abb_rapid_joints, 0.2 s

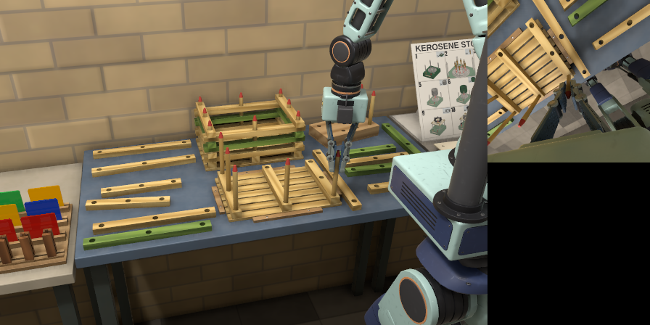R joints -37 22 -3 137 5 21 50, 297 186 122, 0 1 -100, -33 -94 -1, 10. Torso joints 399. Base. Camera -641 627 726, 84 -19 -51, -22 -97 -1
MoveAbsJ [-37.0,21.7,-2.7,137.1,4.5,20.8,49.7], vmax, fine, tool0;
g_MoveTo 10.5;
Set_torso [399.0];
Set_base [0.0,0.0,0.0];

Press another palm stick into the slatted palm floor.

MoveAbsJ [-36.5,23.7,-2.3,137.0,5.0,19.1,49.2], vmax, fine, tool0;
g_MoveTo 0.0;
